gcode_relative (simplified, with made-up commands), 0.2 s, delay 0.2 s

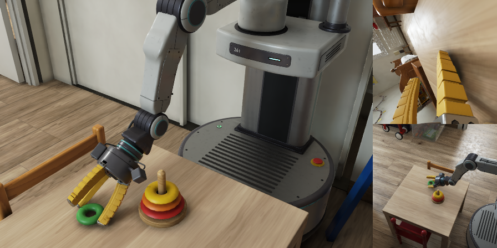R 706 -70 481, 84 -9 -53, -53 6 -85, 69. Camera 1059 462 1067, -69 -50 -52, -59 81 0

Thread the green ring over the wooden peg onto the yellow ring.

G91 G1 X-11.7 Y12.6 Z30.1 A0.1 B0.0 C1.3 S55.2
